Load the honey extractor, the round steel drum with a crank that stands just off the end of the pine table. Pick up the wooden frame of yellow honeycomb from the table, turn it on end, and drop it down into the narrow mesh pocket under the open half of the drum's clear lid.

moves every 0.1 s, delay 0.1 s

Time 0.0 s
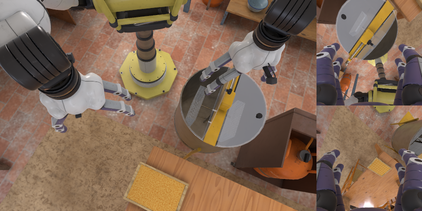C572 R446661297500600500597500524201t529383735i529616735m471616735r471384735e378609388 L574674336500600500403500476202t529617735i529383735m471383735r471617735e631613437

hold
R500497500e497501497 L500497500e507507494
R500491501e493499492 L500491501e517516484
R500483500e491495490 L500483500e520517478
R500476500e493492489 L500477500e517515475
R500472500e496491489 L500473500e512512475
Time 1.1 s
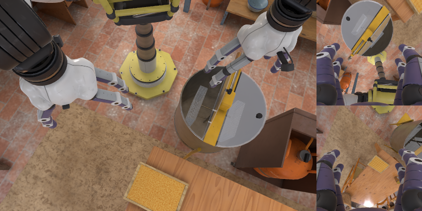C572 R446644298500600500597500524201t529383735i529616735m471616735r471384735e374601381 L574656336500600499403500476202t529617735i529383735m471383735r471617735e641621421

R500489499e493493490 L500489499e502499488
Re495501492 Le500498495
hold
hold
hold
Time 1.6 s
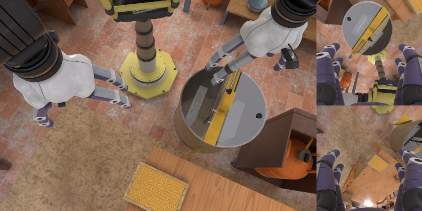C572 R446639297500600500597500524201t529383735i529616735m471616735r471384735e371599377 L574652336500600500403500476202t529617735i529383735m471383735r471617735e642622416

L499499501
R501502499500499500500t500508500i500492500m500492500r500508500 L502500499
R504511495499495498500t500512500i500488500m500488500r500512500 L511500494e502494506
R507521490499490496500t500511500i500489500m500489500r500511500 L522500489e502487512
R508532485498486494500t500508500i500489500m500489500r500511500 L534499483e501481517
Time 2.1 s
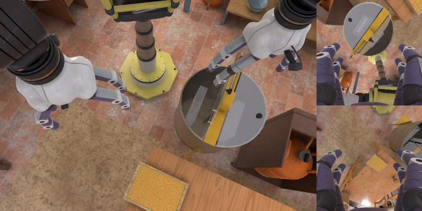C572 R447642296502600499596499529188t529393735i529607735m471607735r471394735e371600377 L577652334500600500403500476202t529617735i529383735m471383735r471617735e642621417

R511539482496483493500t500506500i500489500m500489500r500511500 L541500479e499479518
R512542482495482492500t500505500i500489500m500489500r500511500 L544499477e497478517
R510542483495482491500t500506500i500489500m500489500r500511500 L544498478e495481513
R509543484494481491500t500507500i500489500m500489500r500511500 L546498478e497490506
R508545484493481490500t500508500i500489500m500489500r500511500 L545499477e499501498
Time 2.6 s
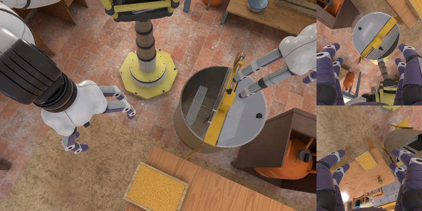C572 R453664286515599495579491560161t529403735i529590735m471590735r471410735e361612370 L600652323498600502403499477202t529617735i529383735m471383735r471617735e640611424

R508543485492481490500t500508500i500489500m500489500r500511500 L545501477e498504493
R505544486491481490500t500509500i500489500m500489500r500511500 L544500478e495505491
R503543487491481489500t500509500i500489500m500489500r500511500 L539499480e493504490
R502541488490482489500t500509500i500489500m500489500r500511500 L532500483e493503490
R500541489489483489500t500509500i500489500m500489500r500511500 L526500486e493501492
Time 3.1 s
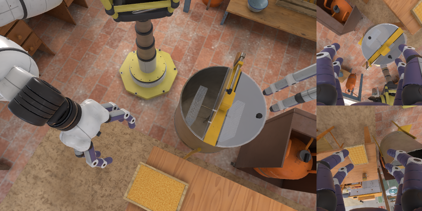C572 R458688278533594489550493586130t529417735i529574735m471574735r471426735e345630364 L623652311497600501403498477202t529617735i529383735m471383735r471617735e637613418

R499540490488483490500t500510500i500488500m500488500r500512500 L520500490
R497540490487484490500t500510500i500490500m500490500r500510500 L514500493
R495540489486485489500t500510500i500495500m500495500r500505500 L509500495
R493538489485485489500t500511500i500497500m500497500r500503500
R491538488484486490500t500500499 L501499499
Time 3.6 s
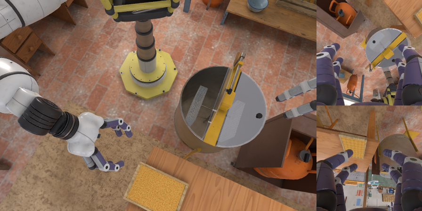C572 R458710272552583481519510598102t529433735i529560735m471560735r471440735e328651364 L631652306499600500403499476202t529617735i529383735m471383735r471617735e634615414

R491537487484487490500t500508499i500484498m500484498r500516498
R490537486483488490500t500505500i500499500m500499500r500501500
R489538485482489491500t500505500
R489536484481490491500t500503501i500506501m500506501r500494501
R489535483480491491500t500501500i500503500m500503500r500497500
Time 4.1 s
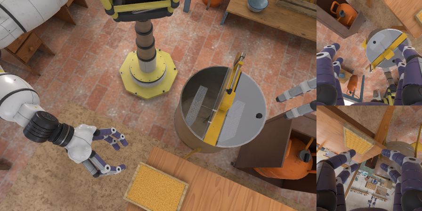C572 R454729264569567473498540592090t529441734i529557735m471557735r471443735e313675369 L631652306500600500403500476202t529617735i529383735m471383735r471617735e634614414

R487536481479492491500
R488534480480493492500e488543513
R489533479480494492500e493536510
R492530480480496493500e497538509
R493528480481497494500e501541508
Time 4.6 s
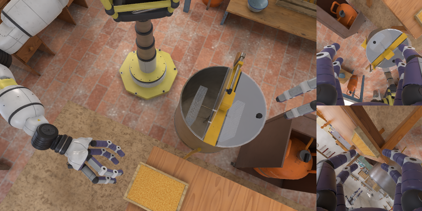C572 R449747253582545464490571569090t529442735i529558735m471558735r471442735e307698375 L632652306500600500403500476202t529617735i529383735m471383735r471617735e634614414

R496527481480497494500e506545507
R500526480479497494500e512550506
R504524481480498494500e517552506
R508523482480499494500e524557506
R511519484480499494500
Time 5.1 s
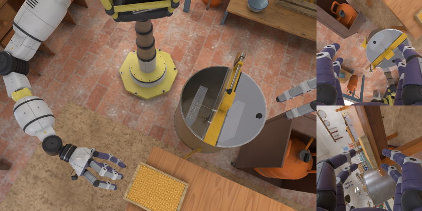C572 R448758244588526460492591541091t529442735i529558735m471558735r471442735e313722377 L632652306500600500403500476202t529617735i529383735m471383735r471617735e634615414

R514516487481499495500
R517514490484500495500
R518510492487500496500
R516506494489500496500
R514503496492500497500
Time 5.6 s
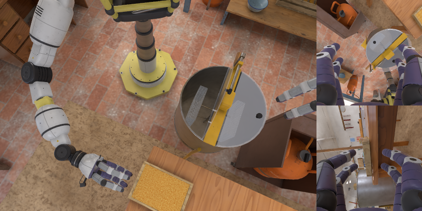C572 R457765237591505459498600506091t529442735i529558735m471558735r471442735e330746378 L632652306500600500403500476202t529617735i529383735m471383735r471617735e634614414

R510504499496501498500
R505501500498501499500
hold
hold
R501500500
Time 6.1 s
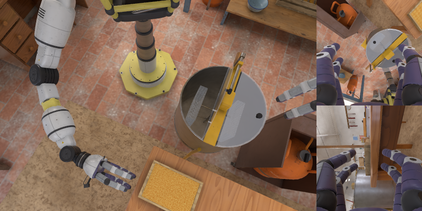C572 R460766236591500459500600500091t529442735i529558735m471558735r471442735e337752378 L632651306500600500403500476202t529617735i529383735m471383735r471617735e634614414

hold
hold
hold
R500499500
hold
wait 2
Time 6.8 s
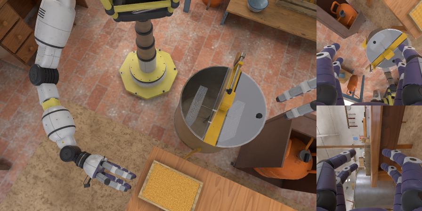C572 R461766236591500459500600500091t529442735i529558735m471558735r471442735e337752378 L632652306500600500403500476202t529617735i529383735m471383735r471617735e634614414

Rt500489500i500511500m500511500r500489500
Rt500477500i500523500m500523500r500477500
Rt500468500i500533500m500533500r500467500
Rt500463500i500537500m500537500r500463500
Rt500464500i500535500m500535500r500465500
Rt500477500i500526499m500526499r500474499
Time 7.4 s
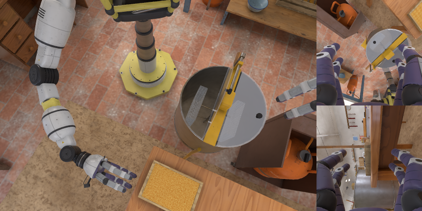C572 R461766236591500459500600500170t529401735i529597736m471597736r471403736e337752378 L632652306500600500403500476202t529617735i529383735m471383735r471617735e634614414

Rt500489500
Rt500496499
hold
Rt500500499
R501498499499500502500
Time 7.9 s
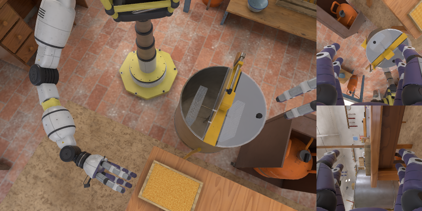C572 R461766236591500459500600500201t529383734i529617734m471617734r471383734e337752378 L632652306500600500403500476202t529617735i529383735m471383735r471617735e634614414

R503493497495500507500
R506487497491499512500
R507481498488498517500
R506479499486497520500
R506477502485496521500
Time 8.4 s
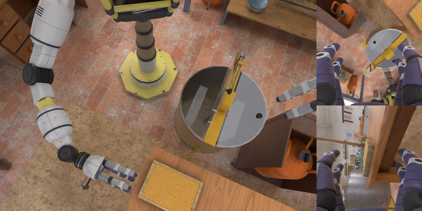C572 R463760235591512459481597484201t529383734i529617734m471617734r471383734e334744374 L632652306500600500403500476202t529617735i529383735m471383735r471617735e634614414

R506477504486495521500t500500501
R507477505487494521500
R509476505487492521500
R513477505487491520500e502451482
R517475503487490520500
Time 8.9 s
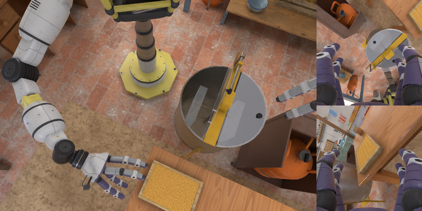C572 R468749237586535462450574455201t529383735i529617734m471617734r471383734e328721367 L632651306500600500403500476202t529617735i529383735m471383735r471617735e634614414

R522475502488490520500
R527474500487489520500
R530478498488489519500
R531483496489488519500
R532489495488487519500
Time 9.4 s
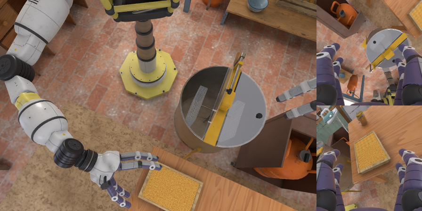C572 R481737237577555467442538428201t529383735i529617734m471617734r471383734e338699356 L632651306500600500403500476202t529617735i529383735m471383735r471617735e633615414

R529497496489488518500
R524505497491489515500
R516513497493491513500
R511519497493492511500 L499500500
R507518498495494508500
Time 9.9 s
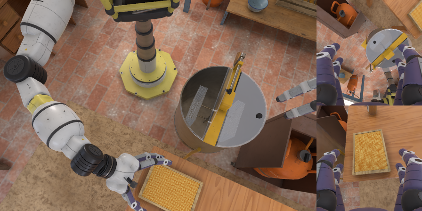C572 R493740236565571472454508412201t529383735i529617734m471617734r471383734e360688348 L632652306500600500403500476202t529617735i529383735m471383735r471617735e633615414

R504516500497496506500
R501511500498497504500
R501505500
hold
hold
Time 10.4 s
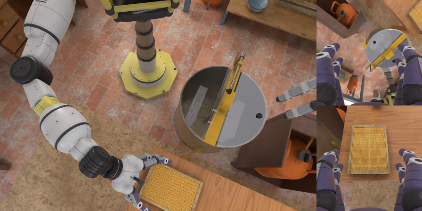C572 R494746235561574473460500408201t529383735i529617734m471617734r471383734e366688347 L631652306500600500403500476202t529617735i529383735m471383735r471617735e634615414

R503511500500501500500
R506522500
R507525499
R505519497
R503511498
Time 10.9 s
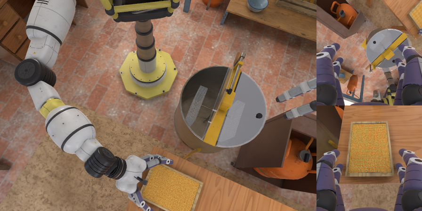C572 R496754235561575473459501409201t529383735i529617734m471617734r471383734e368692347 L631652306500600500403500476202t529617735i529383735m471383735r471617735e634615414

R501506500
R500504500499501500500
hold
hold
Rt500506500i500494500m500494500r500506500
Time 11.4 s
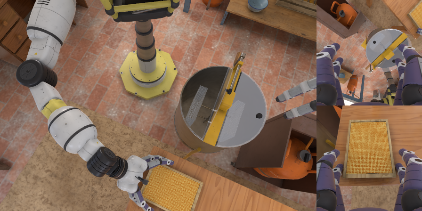C572 R497757234561574472459500409201t529383735i529617734m471617734r471383734e368694347 L631652306500600500403500476202t529617735i529383735m471383735r471617735e634615414

Rt500512500i500488500m500488500r500512500
Ri500488500m500488500r500512500
Rt500508500i500489500m500489500r500511500
Rt500505500i500496500m500501500r500499500
Rt500499501i500497501m500495502r500505502
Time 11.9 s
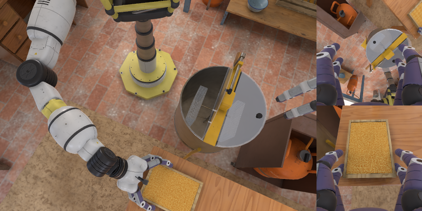C572 R497757234561574472459500409179t529397735i529602735m471606734r471394734e368694347 L631652306500600500403500476202t529617735i529383735m471383735r471617735e634615414

Rt500505503i500483504m500479505r500521505
Rt500518504i500464504m500459505r500542505 L500500500
Rt500530504i500450502m500444503r500557503
Rt500524502i500462499
Rt500510501i500484500m500449504r500551504
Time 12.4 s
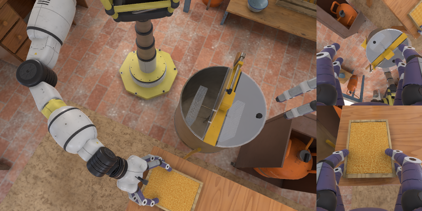C572 R497757234561574472459500409114t529420740i529561739m471604735r471395735e368694347 L631652306500600500403500476202t529617735i529383735m471383735r471617735e634615414

Rt500476494i500545496m500495499r500506499
hold
Rm500493499r500508499
Rm500491501r500510501
Rm500490501r500511502
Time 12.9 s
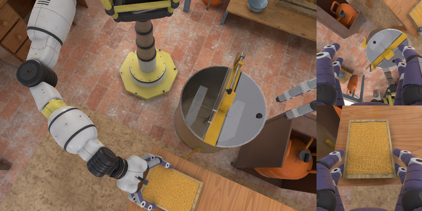C572 R497757234561574472459500409171t529401734i529598735m471606733r471394732e368694347 L632652306500600500403500476202t529617735i529383735m471383735r471617735e634615414

Rm500489502r500512503
Rm500488502r500513503
Rm500487503r500514503
R497497501m500486503r500515503
R495497503m500484504r500516504
R491496504m500483504r500517504
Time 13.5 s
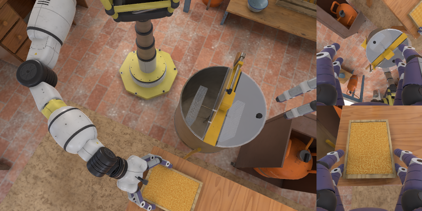C572 R497757234561574472459500409173t529400734i529599734m471605733r471395733e368694347 L632652306500600500403500476202t529617735i529383735m471383735r471617735e634615414

R487496506m500482504r500518504e486494501
R484497507m500482503r500520504
R481498508m500481503r500521504
R480499509m500480504r500522504
R481498509m500479504
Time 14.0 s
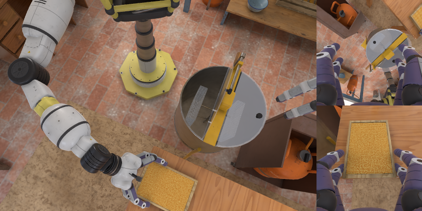C572 R490757238561574471458500409173t529400734i529599734m471605733r471395733e359693349 L632652306500600500403500476202t529617735i529383735m471383735r471617735e634614414

R484498508m500477504r500523504
R487499506m500476504r500524504
R491500504m500475504r500525505
R494501502t500493500i500508500m500482505r500519506
R497500501t500489501i500514500m500489507r500511508
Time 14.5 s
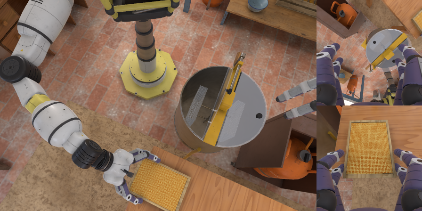C572 R482757241561574471458500409173t529400734i529599734m471605733r471395733e350693351 L632652306500600500403500476202t529617735i529383735m471383735r471617735e634614414

Rt500489500m500491507r500510507
Rt500493500m500493506r500509506
Rm500494504r500508504
R501503500t500499500m500495502r500507502
Rm500497501r500506501
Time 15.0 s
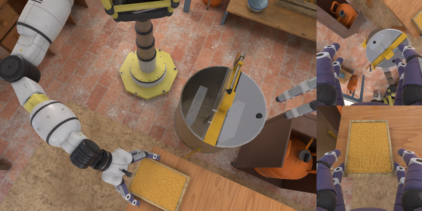C572 R481756242561574472458500409201t529386734i529613734m471606738r471393738e349693351 L631652306500600500403500476202t529617735i529383735m471383735r471617735e634614414

Rm500498500r500505501
R500501500m500499500r500503501
R497490501m500500499r500502500
R495479502m500501499r500501499
R493473503m500502499r500499499
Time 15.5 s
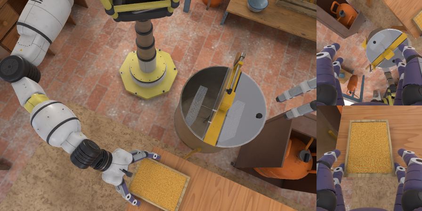C572 R481755242561574472458500409201t529387734i529613734m471607738r471393738e349692351 L632652306500600500403500476202t529617735i529383735m471383735r471617735e634614414

R494476503m500504498r500498499
R497486501m500505498r500494498
Rm500504498r500494498
hold
R500501500
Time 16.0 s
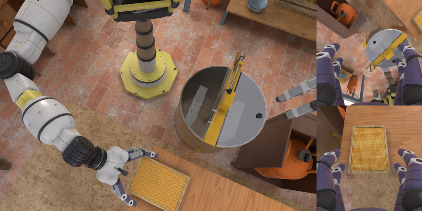C572 R478746243561574472458500409201t529387734i529613734m471612735r471389736e346688352 L632652306500600500403500476202t529617735i529383735m471383735r471617735e634614414

hold
hold
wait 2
R499500500
hold
hold
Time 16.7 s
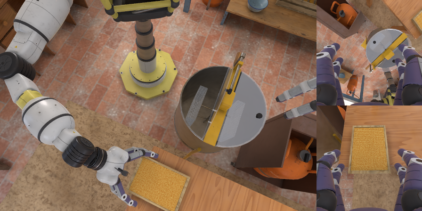C572 R478746243561574472459500409201t529387734i529613734m471613735r471387735e346688352 L631652306500600500403500476202t529617735i529383735m471383735r471617735e634614414

hold
R501498495499502497500t500514500i500488500m500488500r500511499
R502496490499505494500
R501495487499507491500i500488500m500489500r500511500
R499494485498508489500t500505500i500489500m500489500r500512500
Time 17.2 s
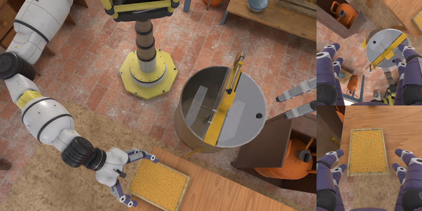C572 R479744240564570468454502411176t529400734i529602735m471602735r471398734e345689352 L631652306500600500403500476202t529617735i529383735m471383735r471617735e634614414

R496495485499509488500t500503500i500488500m500489500r500512500e484510507
R494496487500510487500t500504500i500488500m500489500r500512500e484512507
R492498490501510487500t500507500i500488500m500489500r500512500e482516509
R489498493502510487500t500508500i500488500m500489500r500512500e480514510
R486502495503509487500t500509500i500488500m500489500r500512500e480514510
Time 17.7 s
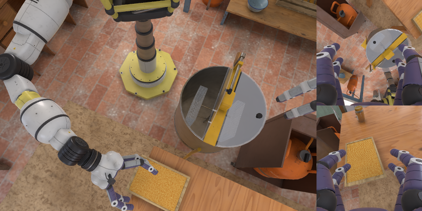C572 R477742233570557458442513420155t529406735i529587735m471588735r471413735e339695355 L632651306500600500403500476202t529617735i529383735m471383735r471617735e634614414

R486504496504508487500t500509500i500488500m500489500r500512500e481516511
R484505497505508487500t500509500i500488500m500488500r500512500
R483506500506508488500t500509500i500488500m500488500r500512500
R482508501507508489500t500510500i500488500m500488500r500512500
R482510501508507489500t500510500i500488500m500488500r500512500
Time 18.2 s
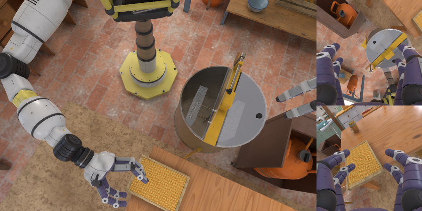C572 R468743231574544450434537435119t529422735i529567734m471568735r471433734e329702361 L631651306500600500403500476202t529617735i529383735m471383735r471617735e634615414

R482511502508507489500t500510500i500495500m500495500r500505500
R481513503508506489500t500511500i500496500m500501500r500505500
R481513504509506489500t500512500i500498500m500503500r500502500
R481514504510506489500t500502500i500495500m500495500r500505500
R481513505510506489500t500510499i500480497m500476497r500520497
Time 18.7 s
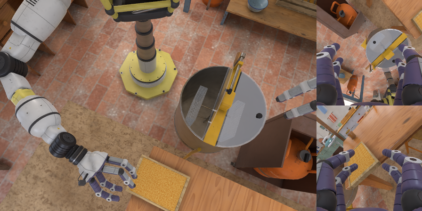C572 R458749232576537447436560452093t529439735i529558735m471563735r471443735e321709367 L631652306500600500403500476202t529617735i529383735m471383735r471617735e634615414

R482513505509505490500t500504500i500499500m500495500r500501500
R482515505509505490500t500510499i500493499m500492499r500507499
R485514506509505490500t500499500i500511501m500509501r500489501
R486515507510505489500
R488514507510504489500t500497501i500507501
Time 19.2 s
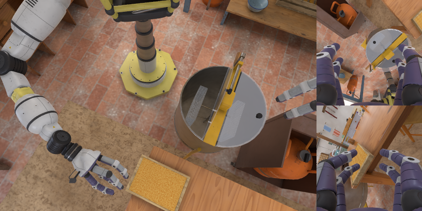C572 R448757235577532445446580472080t529445734i529552734m471553734r471449734e314717374 L631652306500600500403500476202t529617735i529383735m471383735r471617735e634615414

R491514507509503489500 L500500500
R494513507509502488500
R499512507508501487500
R504511507508500487500
R511510507507499487500
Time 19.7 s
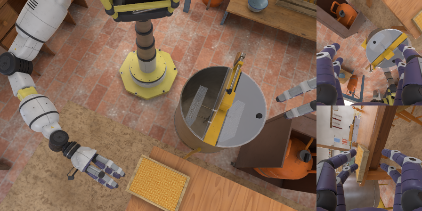C572 R445763239581525447465593490087t529443735i529557735m471557734r471443734e312729381 L631652306500600500403500476202t529617735i529383735m471383735r471617735e634615414

R517507507506498486500
R523505507505497485500
R527503508504496486500
R528501508502495487500
R524499505501496490500
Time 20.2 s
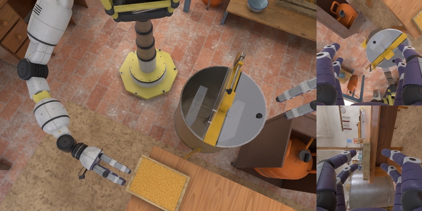C572 R457765243588509454490599500087t529443735i529557735m471557734r471443734e323748384 L631652306500600500403500476202t529617735i529383735m471383735r471617735e634615414

R519500505501496493500
R514498503500497495500
R508500502499499497500
hold
hold
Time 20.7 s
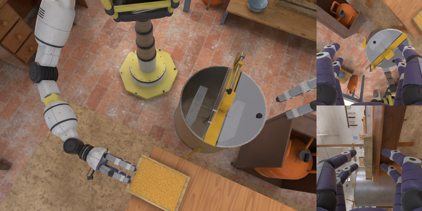C572 R464764245591500459500600500087t529443735i529556735m471557734r471443734e333757384 L632652306500600500403500476202t529617735i529383735m471383735r471617735e634615414

hold
R503499498t500506500i500494500m500494500r500506500
R506499497t500512500i500488500m500488500r500512500
R507499497t500512500i500488500m500488500
R506499496t500513500i500488500m500488500r500511500
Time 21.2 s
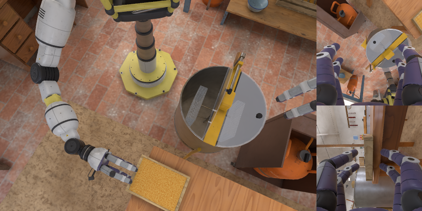C572 R466764245591500459500600500077t529449735i529552735m471552734r471448734e334757384 L632652306500600500403500476202t529617735i529383735m471383735r471617735e634615414

R504499497t500513500i500488500m500488500r500511500
R504500498t500512500i500488500m500488500r500511500e501495496
R503500499t500506500i500495500m500490500r500511500e500496497
R502500500t500503500i500494500m500495500r500504500
R501500500m500497500r500504500
